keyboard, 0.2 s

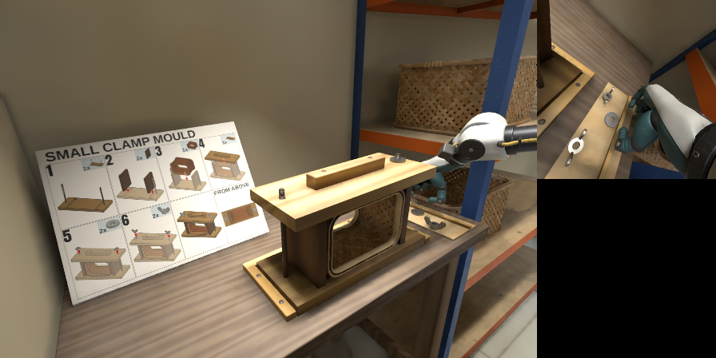R 384 342 674, 0 100 0, -52 0 86, 27, tips 16 18 107, 16 76 107, 7 44 74, -10 40 66, -22 39 60. Base. Camera 379, -2 36 93, 100 6 0

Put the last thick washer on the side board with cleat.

> a5 f8 s6 k1 j2
